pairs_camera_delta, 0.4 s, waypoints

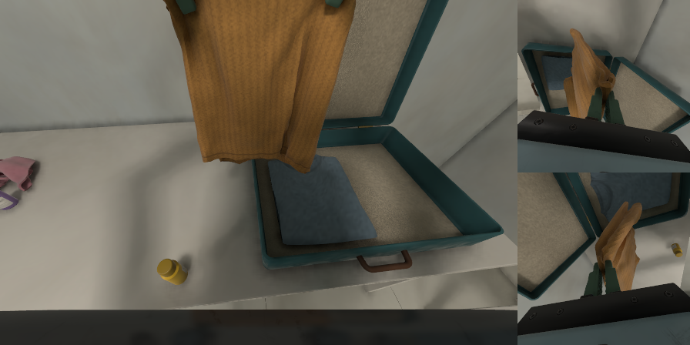R 103 -243 229, -23 31 92, -7 94 -33, 7. L -100 -240 235, 23 30 92, -8 -94 33, 8. Base. Head 0 49. Camera 502, 0 -66 -75

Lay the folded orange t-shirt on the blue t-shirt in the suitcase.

R: position x=-1 y=+0 z=-1 rotation rx=+0.1 ry=+0.0 rz=-0.1 grip=-2 | L: position x=-1 y=+0 z=-1 rotation rx=+0.0 ry=+0.0 rz=-0.1 grip=-3 | base forward=+7 left=-63 turn_left=+1.6 | head pan=+0.0 tilt=+0.1
